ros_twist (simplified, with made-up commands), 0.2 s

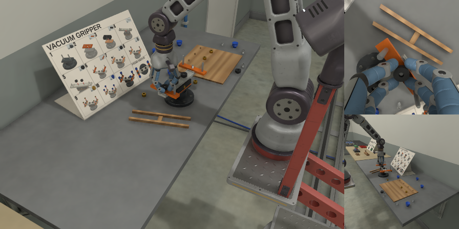R 722 22 116, 0 0 -100, 66 75 0, 9, tips 18 -13 146, 18 13 147, -18 12 147, -18 -13 146. Base. Camera 270 809 750, 36 -67 -65, -88 -47 0

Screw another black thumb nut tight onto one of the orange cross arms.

twist: {linear: {x: -0.001, y: 0.000, z: 0.002}, angular: {x: 0.00, y: 0.00, z: 0.02}}
gripper: {position: 0.009}
thumb: {thumb_x: 0.000, thumb_y: 0.000, thumb_z: 0.000}
index: {index_x: 0.000, index_y: 0.000, index_z: 0.000}
middle: {middle_x: 0.000, middle_y: 0.000, middle_z: 0.000}
ring: {ring_x: 0.000, ring_y: 0.000, ring_z: 0.000}
cmd_vel: {linear: {x: 0.000, y: 0.000}, angular: {z: 0.00}}
